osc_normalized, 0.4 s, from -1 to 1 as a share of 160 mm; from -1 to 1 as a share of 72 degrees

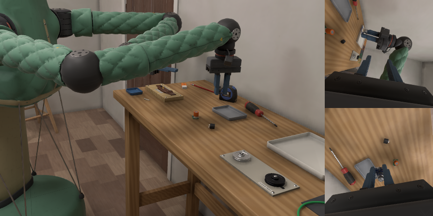R 917 -30 919, -2 4 -100, -86 -51 0, 21. L 746 -41 1006, 98 -22 -2, 2 2 100, 44. Camera 1085 -1210 1288, -29 89 -35, 95 32 3

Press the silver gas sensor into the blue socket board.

[0.172, 0.429, -0.333, -0.002, -0.006, 0.000, 1.00, -0.001, 0.014, 0.001, -0.002, 0.000, 0.000, 0.20]
